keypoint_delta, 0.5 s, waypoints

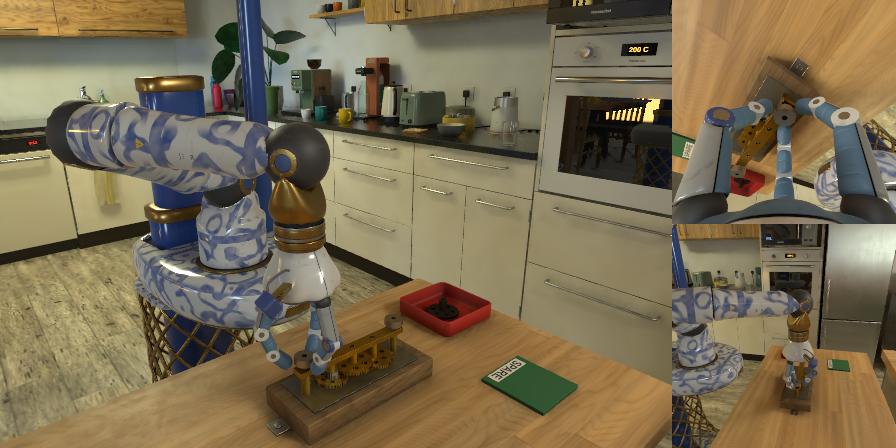R -47 350 538, 0 100 0, -66 -1 75, 31, tips 0 -23 147, 21 12 147, -20 12 146. Base. Camera 1288, -1 31 95, 100 2 0

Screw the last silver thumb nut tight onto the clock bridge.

R500501500494499508507499492t500505500i495497500m504497500 B500500500
